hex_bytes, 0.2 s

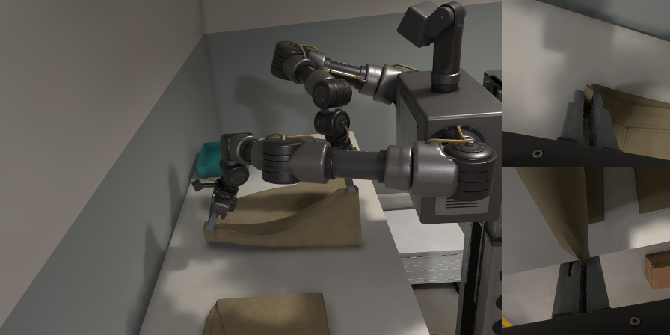R 209 685 1219, 22 98 -1, 5 0 100, 4. L -211 768 1225, -46 88 10, 5 -8 100, 8. Base. Camera 867, -5 43 90, 99 11 0

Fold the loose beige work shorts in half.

7FA8397EE7FE81E804FFF8028117F0800800800F5B800800800
